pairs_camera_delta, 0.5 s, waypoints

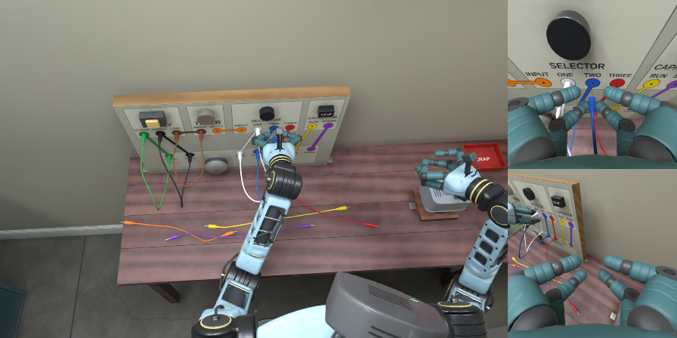R 431 -21 975, -49 -48 73, 84 -49 25, 25, tips 19 -21 109, 19 21 110, -19 17 131, -19 -16 131. L 60 -90 1089, -5 -56 82, 100 -5 2, 25, tips 19 20 109, 19 -21 109, -19 -11 132, -19 11 133. Base. Camera 1996, 0 -46 -89

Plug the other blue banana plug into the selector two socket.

R: position x=+0 y=+0 z=+0 grip=+1 thumb thumb_x=+0 thumb_y=+0 thumb_z=+0 index index_x=+0 index_y=+0 index_z=+0 middle middle_x=+0 middle_y=+0 middle_z=+0 ring ring_x=+0 ring_y=+0 ring_z=+1 | L: position x=+0 y=-10 z=+4 rotation rx=+1.3 ry=+1.0 rz=+2.9 grip=-1 thumb thumb_x=+0 thumb_y=-1 thumb_z=-1 index index_x=+0 index_y=+0 index_z=+0 middle middle_x=+0 middle_y=+14 middle_z=-7 ring ring_x=+0 ring_y=-14 ring_z=-6
